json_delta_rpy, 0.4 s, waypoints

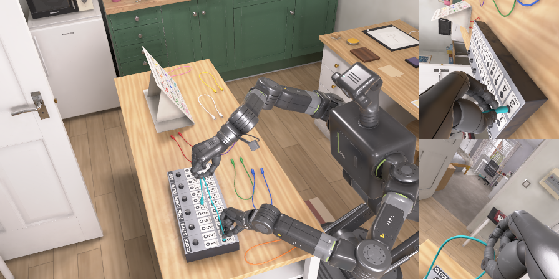R 689 58 340, 33 6 -94, 93 16 34, 0, tips 18 41 106, 20 49 106, 7 45 63, -10 43 56, -22 42 51. L 635 96 93, 61 -6 -79, 9 100 -1, 0, tips 13 -40 124, 24 -54 125, 6 -53 125, -10 -41 58, -21 -40 53. Base. Camera 887 928 1213, -20 -75 -63, -95 31 -6

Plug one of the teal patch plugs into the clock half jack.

{"right": {"position": {"x": 0.9, "y": 0.1, "z": -0.3}, "rotation": {"roll": 0.0, "pitch": 0.1, "yaw": 0.0}, "thumb": {"thumb_x": 3.0, "thumb_y": 19.9, "thumb_z": -14.0}, "index": {"index_x": 3.9, "index_y": -17.7, "index_z": -13.3}, "middle": {"middle_x": 0.0, "middle_y": -0.2, "middle_z": 0.6}, "ring": {"ring_x": -0.2, "ring_y": 0.3, "ring_z": -0.2}, "little": {"little_x": 0.8, "little_y": -0.8, "little_z": 0.4}}, "left": {"position": {"x": 0.1, "y": 2.5, "z": -21.1}, "rotation": {"roll": 0.5, "pitch": 0.7, "yaw": 0.1}, "thumb": {"thumb_x": 3.7, "thumb_y": -22.0, "thumb_z": -9.0}, "index": {"index_x": -2.0, "index_y": 11.7, "index_z": -4.7}, "middle": {"middle_x": -0.8, "middle_y": 8.9, "middle_z": -4.7}, "ring": {"ring_x": -0.1, "ring_y": -0.4, "ring_z": -0.6}, "little": {"little_x": 0.2, "little_y": -0.5, "little_z": -0.7}}}
